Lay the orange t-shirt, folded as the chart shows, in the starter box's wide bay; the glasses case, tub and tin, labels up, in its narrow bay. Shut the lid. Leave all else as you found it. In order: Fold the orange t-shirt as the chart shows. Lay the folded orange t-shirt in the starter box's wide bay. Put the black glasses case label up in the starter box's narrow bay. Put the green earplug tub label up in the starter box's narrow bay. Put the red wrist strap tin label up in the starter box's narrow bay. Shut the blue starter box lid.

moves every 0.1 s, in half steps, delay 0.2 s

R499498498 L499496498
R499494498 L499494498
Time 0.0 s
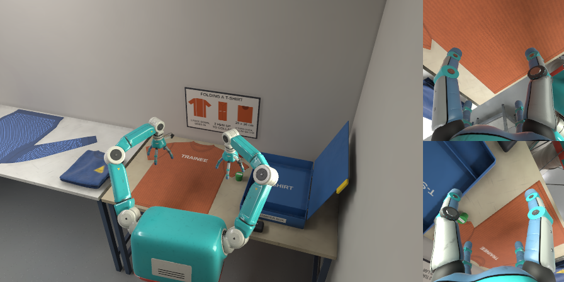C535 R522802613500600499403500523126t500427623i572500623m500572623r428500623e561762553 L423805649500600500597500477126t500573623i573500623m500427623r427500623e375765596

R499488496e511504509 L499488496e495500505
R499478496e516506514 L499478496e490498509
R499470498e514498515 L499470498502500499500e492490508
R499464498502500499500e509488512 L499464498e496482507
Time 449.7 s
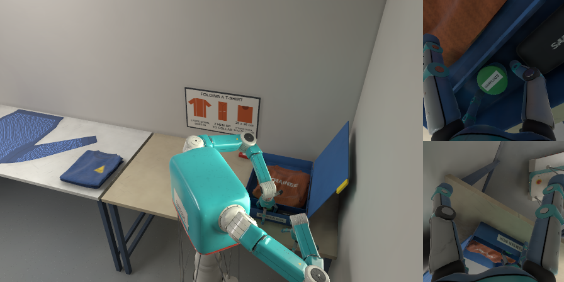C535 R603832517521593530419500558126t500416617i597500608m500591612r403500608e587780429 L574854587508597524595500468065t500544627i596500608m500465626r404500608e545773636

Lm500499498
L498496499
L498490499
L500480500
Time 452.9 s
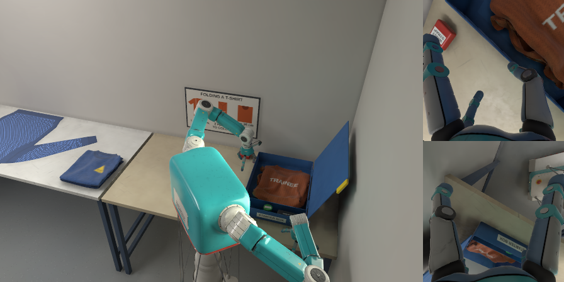C535 R603832517521593530419500558126t500416617i597500608m500591612r403500608e587780429 L552829673508598519592500461064t500541628i596500608m500464623r404500608e484747682

L489506571500502500500
L491510572
L492518570
L493522567
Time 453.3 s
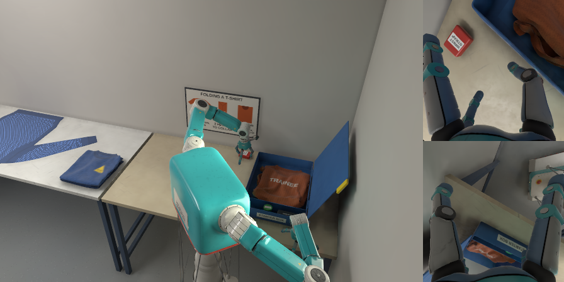C535 R603832517521593530419500558126t500416617i597500608m500591612r403500608e587780429 L550831687508598518592500460064t500541628i596500608m500464623r404500608e481747682

L495520559
L497516549
L497512533
L498506521
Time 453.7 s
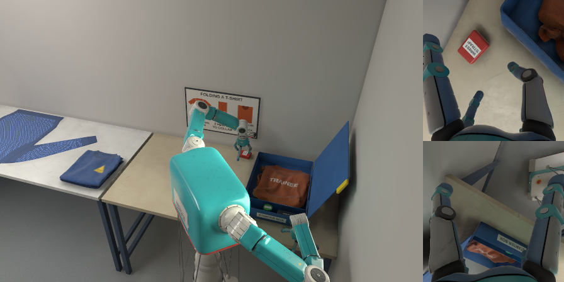C535 R603832517521593530419500558126t500416617i597500608m500591612r403500608e587780429 L548836702508598518592500460064t500541628i596500608m500464623r404500608e480751683

L498500510
hold
L498498499
hold
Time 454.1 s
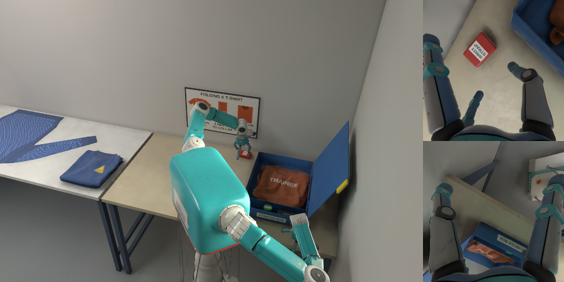C535 R603832517521593530419500558126t500416617i597500608m500591612r403500608e587780429 L548837705508598518592500460064t500541628i596500608m500464623r404500608e481752683

Lt500497497i495500504m500490500
Lt500516496i486500510m500483500
Lt500517496i485500511m500483500
Li484500510m500486500
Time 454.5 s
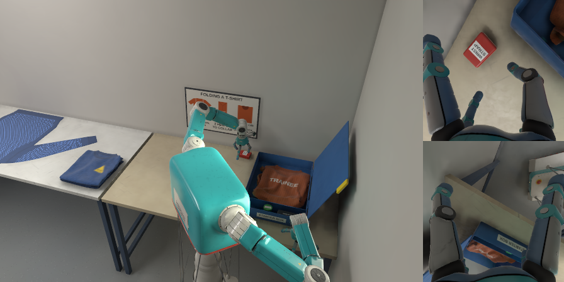C535 R603832517521593530419500558126t500416617i597500608m500591612r403500608e587780429 L548837705508598518592500460073t500543626i592500612m500457624r404500608e481752683

Li483500508
Li483500508
Lt500501500i485500505
Li488500503
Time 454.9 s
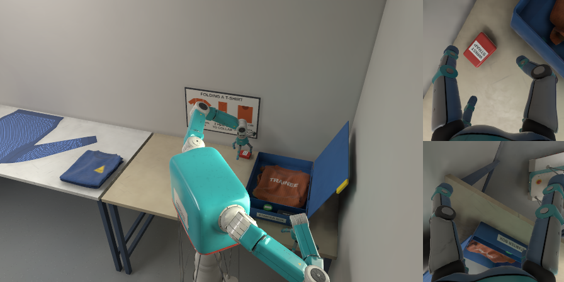C535 R603832517521593530419500558126t500416617i597500608m500591612r403500608e587780429 L548837705508598518592500460101t500557623i572500624m500443624r404500608e481752683

hold
Li493500501
Li493500500
Li493500500
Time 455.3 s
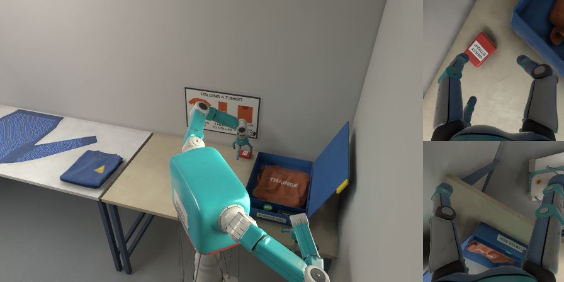C535 R603832517521593530419500558126t500416617i597500608m500591612r403500608e587780429 L548837705508598518592500460102t500558623i560500627m500443624r404500608e481752683

Li494500500
L500498500i494500499
L502500505i494500499
L504502510i494500499
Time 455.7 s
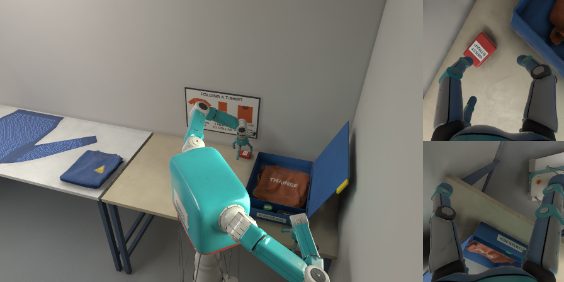C535 R603832517521593530419500558126t500416617i597500608m500591612r403500608e587780429 L548837705508598518592500460102t500558623i552500626m500443624r404500608e481752683

L507506520i494500499
L511510526i494500498
L511514531i495500498
L511520531i495500498
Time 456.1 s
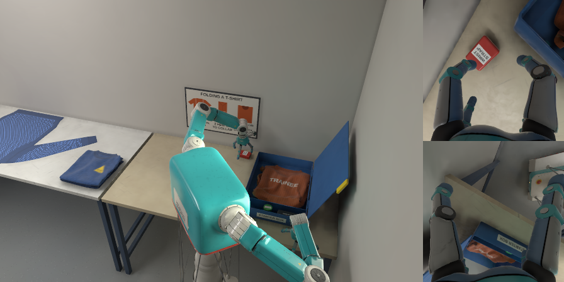C535 R602832517521593530419500558126t500416617i597500608m500591612r403500608e587780429 L550839710508598518592500460102t500558623i544500625m500443624r404500608e483754683

L512522529
L511524526
L508526523
L507528520
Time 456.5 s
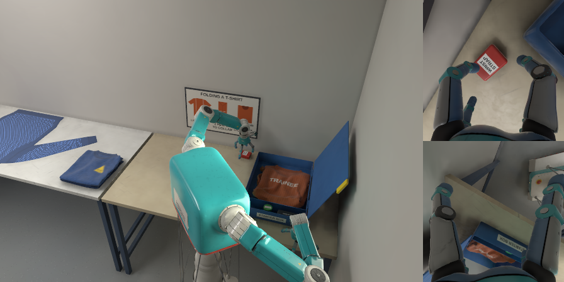C535 R603832517521593530419500558126t500416617i597500608m500591612r403500608e587780429 L552845716507598518592500460102t500558623i540500623m500443624r404500608e489759682

L506530518501502498500
L503534512
L501532507
L499528502
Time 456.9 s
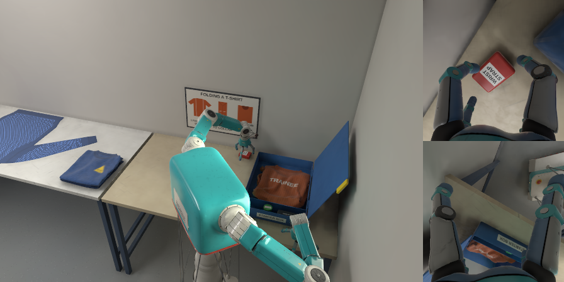C535 R603832517521593530419500558126t500416617i597500608m500591612r403500608e587780429 L554852720508598518591500459102t500558623i540500623m500443624r404500608e493765681

L500520500
L498512499
L498504499
hold
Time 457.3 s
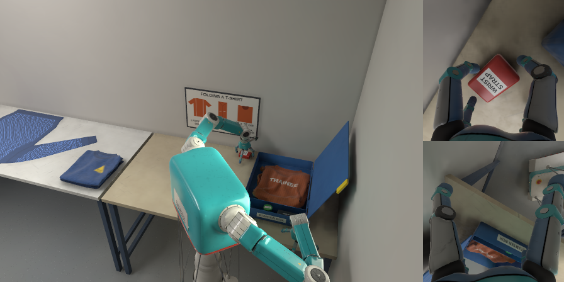C535 R603832517521593530419500558126t500416617i597500608m500591612r403500608e587780429 L554857720508598518591500459102t500558623i540500623m500443624r404500608e494768681

hold
Lt500494500m500509500
Lt500485500m500518501
Lm500517500
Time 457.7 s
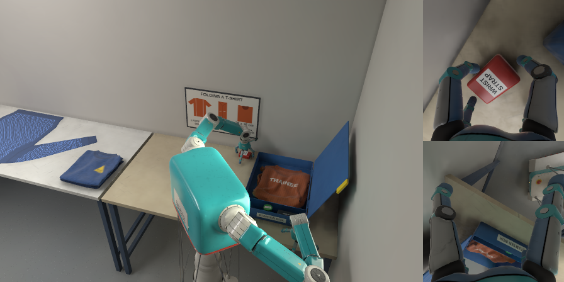C535 R603832517521593530419500558126t500416617i597500608m500591612r403500608e587780429 L554858720508598518591500459102t500558623i540500623m500443624r404500608e494768681

Lt500490499m500515500
Lt500492498m500515499
Lt500490497m500516498
Lt500487497
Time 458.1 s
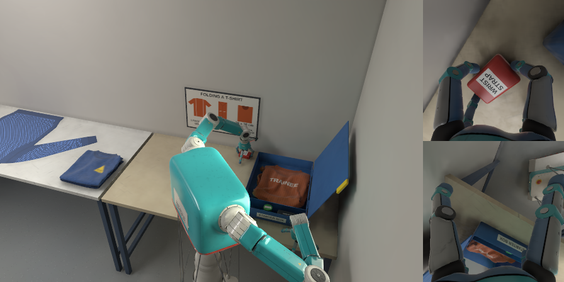C535 R603832517521593530419500558126t500416617i597500608m500591612r403500608e587780429 L554858720508598518591500459077t500546623i540500623m500457624r404500608e494768681

Lt500483497
Lt500479496
Lt500475495
Lt500475494
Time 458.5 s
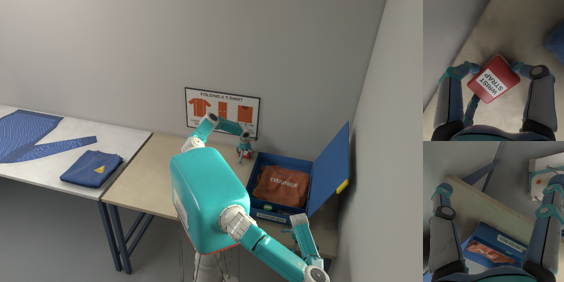C535 R603832517521593530419500558126t500416617i597500608m500591612r403500608e587780429 L554858720508598518591500459075t500543622i540500623m500455625r404500608e494768681

hold
hold
L498490499
L499482497
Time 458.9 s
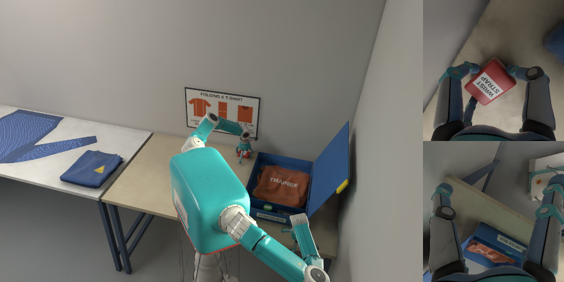C535 R603832517521593530419500558126t500416617i597500608m500591612r403500608e587780429 L554858720508598518591500459075t500536622i540500623m500448624r404500608e494768681

L499470497
L497462497
L494458493
L492458488e487466505
